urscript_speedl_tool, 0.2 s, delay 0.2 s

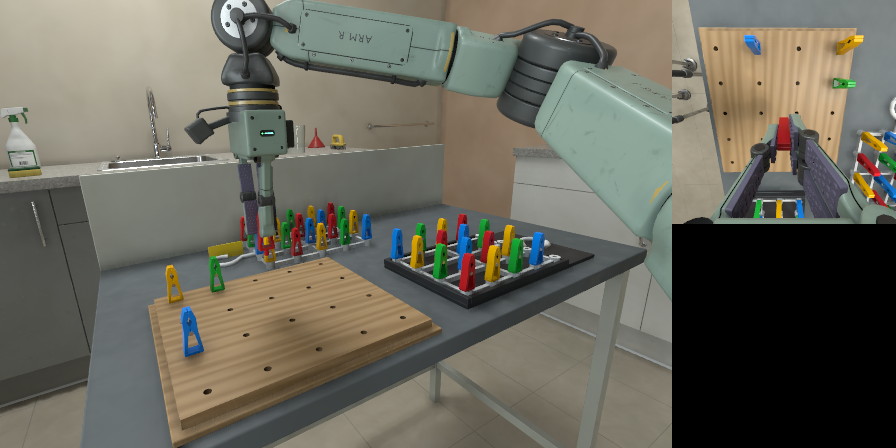R -105 129 483, -1 100 0, -50 -1 86, 12. Camera 281, -1 27 96, 100 4 0

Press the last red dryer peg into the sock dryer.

speedl(in_tool([-0.233, -0.057, -0.002, 0.00, 0.00, 0.00]), a=5)
rq_move(242)
